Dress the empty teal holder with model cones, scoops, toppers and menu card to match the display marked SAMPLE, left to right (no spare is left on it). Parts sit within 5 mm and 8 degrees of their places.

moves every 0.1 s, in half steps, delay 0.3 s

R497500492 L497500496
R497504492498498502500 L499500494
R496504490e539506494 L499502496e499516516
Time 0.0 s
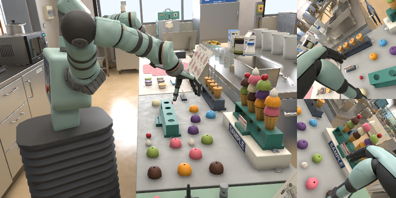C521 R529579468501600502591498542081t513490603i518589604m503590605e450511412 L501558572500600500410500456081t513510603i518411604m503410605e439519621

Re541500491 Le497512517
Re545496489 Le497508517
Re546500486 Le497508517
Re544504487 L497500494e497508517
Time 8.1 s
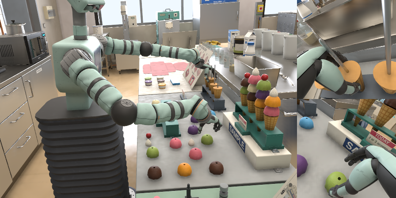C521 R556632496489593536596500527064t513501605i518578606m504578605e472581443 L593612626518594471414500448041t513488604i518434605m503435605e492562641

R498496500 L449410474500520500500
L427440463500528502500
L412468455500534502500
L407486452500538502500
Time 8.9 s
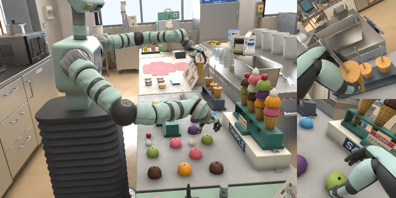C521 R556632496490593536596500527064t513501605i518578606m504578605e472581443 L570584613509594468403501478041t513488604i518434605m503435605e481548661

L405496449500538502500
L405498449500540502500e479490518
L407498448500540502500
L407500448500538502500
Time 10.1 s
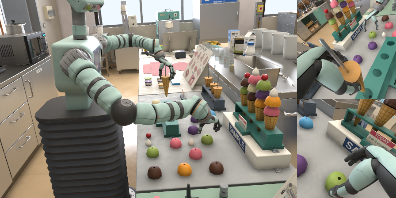C521 R556632496490593536596500527064t513501605i518578606m504578605e472581444 L518596584485595472413500549041t513488604i518434605m503435605e468551673

hold
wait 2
R496494501 L496496503
L496494501
hold
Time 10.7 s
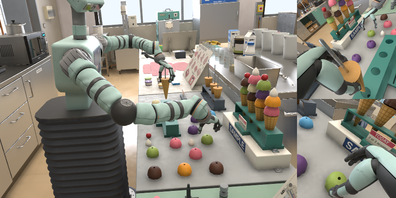C521 R556632496490593536596500527064t513501605i518578606m504578605e472581443 L518598584485595472413500549041t513488604i518434605m503435605e468553672

L498496500
hold
L498502500
L498524500
L500548498
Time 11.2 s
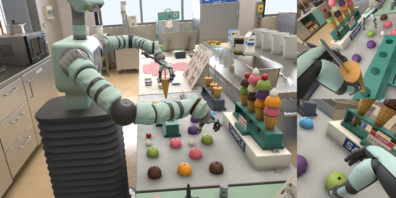C521 R556632496490593536596500527064t513501605i518578606m504578605e472581443 L518597584485595472413500549041t513488604i518434605m503435605e468553673

L502560498
L500560500
L498552500
L496544501
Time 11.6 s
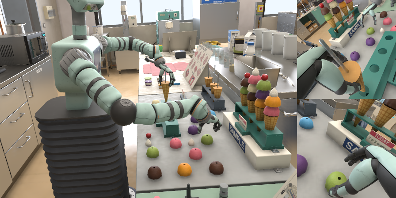C521 R556632496490593536596500527064t513501605i518578606m504578605e472581443 L518605584485595472413500549041t513488604i518434605m503435605e468557672

L496532501
L498518500
L498506500
hold
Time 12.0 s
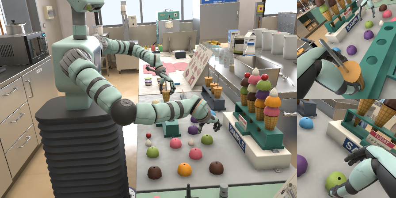C521 R556632496490593536596500527064t513501605i518578606m504578605e472581443 L518617584484595472413500549041t513488604i518434605m503435605e468565671

hold
R498522500t500501500i500498500m500497500 L498500500500496500500t500489498i499507499m501504499
R498546500t500504500i500496500m500495500 L498500500500492500500t500496500i500502500m500502500
R498550502m500495500 Lt500501500i500499500m500499500
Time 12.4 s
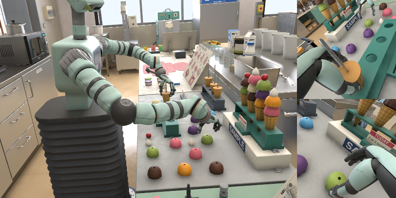C521 R556632496490593536596500527064t513501605i518578606m504578605e472581443 L518618584485595472413500549041t513488604i518434605m503435605e467566671

R500542502i500496500m500495500 Lt500501500i500498500m500498500
R498524500t500503500i500496500m500495500 L498498500t500502500i500498500m500498500
Rt500504500i500496500m500495500 Lt500502500i500497500m500497500
Ri500496500m500495500 Lt500505500i500495500m500494500
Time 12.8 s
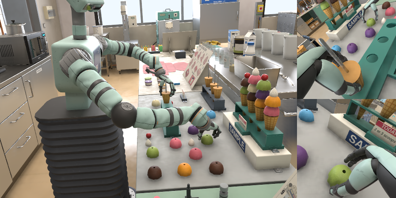C521 R556641496490593536596500527057t513504605i518574606m504573605e471585446 L518619584486595472411500546044t513489604i518433605m503434605e467567671

Rt500503500i500496500m500495500 Lt500510500i500490500m500489500
Rt500499500i500496500m500500499 L498496500500502500500i500491500m500490500
Ri500495500m500501500
Ri500500499m500499500 Lt500503500
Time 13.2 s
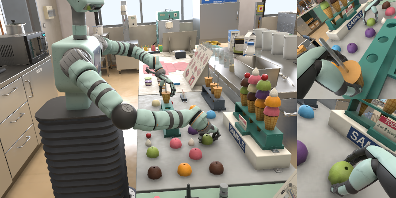C521 R556643496490593536596500527049t513507605i518569606m504568605e471587447 L518619584486595472411500546052t513493604i518428605m503429605e467567671

Rt500506500i500498500m500497500 L498490500
Rt500512499i500495499m500495499 L498454498
Rt501515499i500492499m500495499 L498414498
L498394500
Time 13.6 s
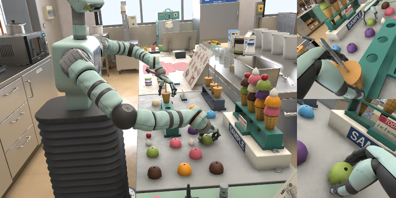C521 R556643496490593536596500527050t513505605i518567605m504568605e471587447 L518618584485595472412500547067t513501604i518421605m503421605e467567671

R498490500t501515499i500491499m500493499 L498388500
R496458503 L498388498
R495424509500498500500 L498390500
R486412529500494500500 L505390507500498500500
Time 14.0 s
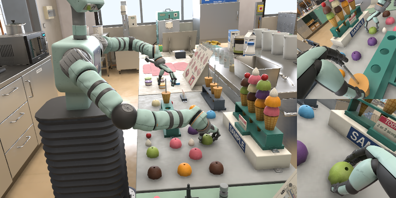C521 R556643496490593536596500527046t513508605i518566605m503567605e471587447 L519600584486595472411501546068t513501605i518421605m503421605e468557672

R478412554500490500500 L515396516498492500500
R471426573500486500500 L535420531496482503500
R467438586500484500500 L556446548496470503500
R466444593500482502500 L568474556496466501500
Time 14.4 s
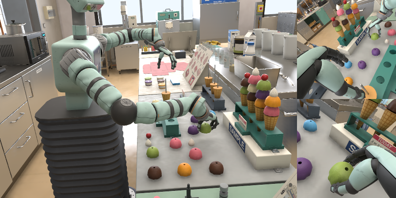C521 R554628500489593536595500530046t513508605i518566605m503566605e472581443 L520576584486595472411501545068t513501605i518421605m503421605e469543672

R466444593500482502500 L570492560496464501500
R466444593502484500500 L570500560498462500500
R464444591502484500500 L570502560498462498500
R464444589500482500500 L568504558498462498500
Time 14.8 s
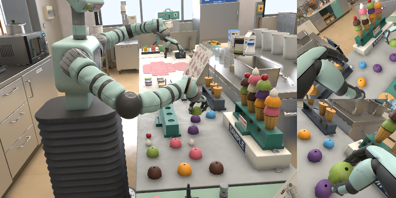C521 R547615519485593534591500541046t513508605i518566605m503566605e476576445 L532567595491594466403500525068t513501605i518421605m503421605e467537673

R464444589500482500500 L568504558498462498500
R466444591500484500500 L570504558497464496500
R466446591500484502500 L570504558497464496500
R464446591502482502500 L570504558498462498500
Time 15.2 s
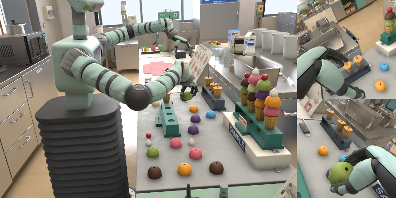C521 R539603539481593531585500552046t513508605i518566605m503566605e484572452 L548568608501593463400499497068t513501605i518421605m503421605e468537672

R464444589502482500500 L568502556497462496500
R464444589500484500500 L567502554497462496500
R465450585500484500500 L567504554497462496500
R473476569502486500500 L570508556497462496500
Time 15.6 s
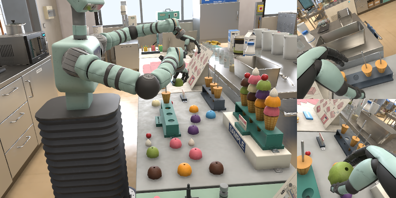C521 R532592559476593529578500563046t513508605i518566605m503566605e492566463 L564568621511591461405499470068t513501605i518421605m503421605e472539669

R479500548502492500500 L569514554499462496500
R487504522502496500500 L565536550499464496500
R494500503 L558558543499468496500
L541580530501478496500
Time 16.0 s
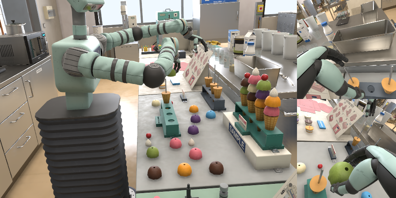C521 R525585576473593526570501571046t513508605i518566605m503566605e499561477 L580570634523590463417499445068t513501605i518421605m503421605e479540663

L523598517503486495500
L507606507
L498604500e506548485
L495584497e506538485
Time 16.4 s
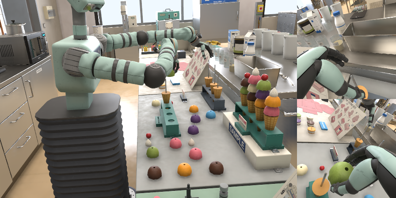C521 R524586578473593526570500572046t513508605i518566605m503566605e499562480 L592584643531589467429499430068t513501605i518421605m503421605e486546654

L496558499e505530483
L495528497e504516487
L495506497
L496498499500500500500
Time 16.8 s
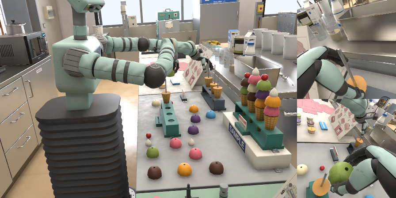C521 R524586578473593526570500572046t513508605i518566605m503566605e499562480 L592605644533589469430500428068t513501605i518421605m503421605e488556652

hold
hold
hold
hold
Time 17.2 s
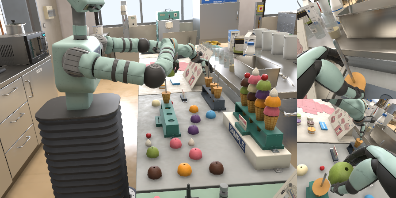C521 R524586578473593526570500572046t513508605i518566605m503566605e499562480 L592607644533589468430500428068t513501605i518421605m503421605e488558651

R497498496 L495494495
L495492495
hold
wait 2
R482506515
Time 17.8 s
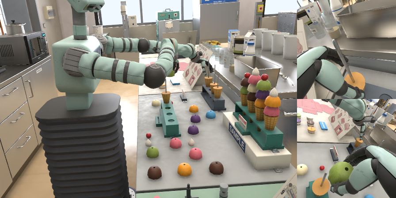C521 R524586578473593526570500572046t513508605i518566605m503566605e499562480 L592607643533589469430500428068t513501605i518421605m503421605e488558651

R467516532498500498500
R470514529
R481508517 L496496499
R489510508
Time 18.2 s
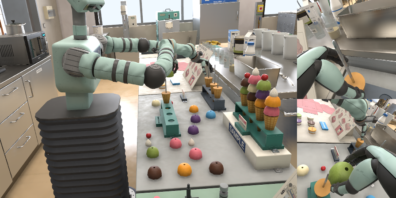C521 R522587580473593526570500572046t513508605i518566605m503566605e499562481 L592607643533589469430500428068t513501605i518421605m503421605e488558651

R496516501
R497538496
R497558496
R498568498
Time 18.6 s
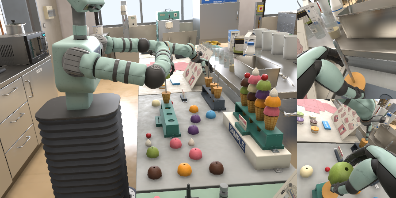C521 R519591584474593525570500572046t513508605i518566605m503566605e499564484 L592607643533589468430500428068t513501605i518421605m503421605e488558651

R498568498
R498554498
R498540498
R497520496
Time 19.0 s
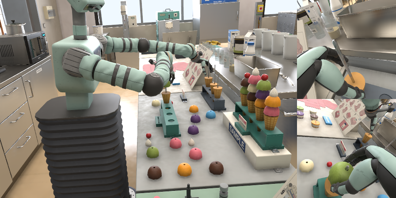C521 R519604584474593525570501572046t513508605i518566605m503566605e497571484 L592607643533589469430500428068t513501605i518421605m503421605e488558651

hold
hold
hold
R498496498500504500500t500507500i499496500m501497500 L496522499t500495500i500506500m500505500
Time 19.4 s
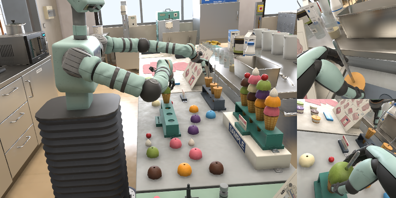C521 R519612584474593525570500572046t513508605i518566605m503566605e495577484 L592607643533589468430500428068t513501605i518421605m503421605e488558651

R498496498500508500500t501500500i500499500m500499500 L496544499
Rt500499500i500501500m500501500 L495548497t500495500i500506500m500505500
Rt500499500i500502500m500502500 L495540497t500495500i500506500m500505500
Rt500499500i500502500m500503500 L497520496t499495500i500506500m500505500
Rt500498500i500503500m500503500 Lt499495500i500505500m500505500
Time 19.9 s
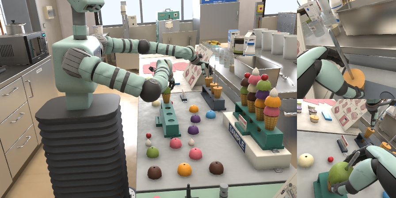C521 R519612584474593526572500570047t513507605i518567605m504567606e495577484 L592612643532589468430500428061t513498605i518425605m503424605e488561650

Rt500493500i500509500m500509500 L496496499t500496500i500505500m500505500
R498490498t499495500 Lt500496500i500505500m500505500
R498454498t499498500 Lt500496500i500505500m500505500
R498414498 Lt500501500i499500500m500505500
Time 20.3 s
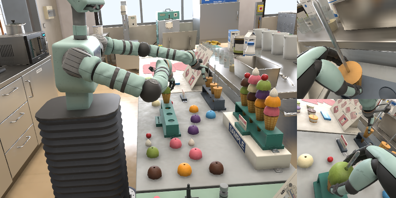C521 R519612584475593526572500569052t514505605i518569605m503569606e495577484 L592618643533589468430500428049t513492605i518432605m503430605e488564647

R496396499500498500500 Lm500505500
R498390498 Lt500497500i500502500m500501500
R496388499 Lt501490499i500506499m500501499
R494392491 Lt501485499i500509499m500502499
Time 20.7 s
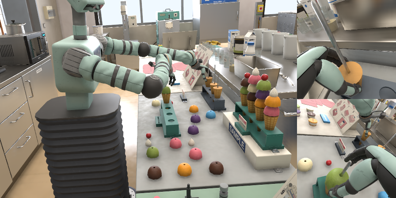C521 R519602584475593526572500569064t513501605i518577605m503577606e497572484 L592618643533589468430500428044t513491605i518435605m503435605e488564647

R490410465 Lt501485499i500509499m500504499
R486434435 L495488497t501485498i500510499m501506499
R482476412500498500500 L495454497
R482514400 L495416497
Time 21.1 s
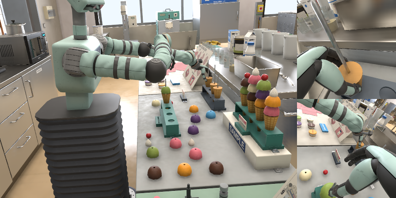C521 R518579583475593525572500570064t513501605i518577605m503577606e501556484 L592618643533589468430500428042t513490604i518435605m503436605e488564647

R479534396 L493396495500502500500i499510498
R477540396498500500500e451536409 L489392492
R480540398e443534412 L476398478500506500500
R480540398e436528415 L461410462500512500500e483454531
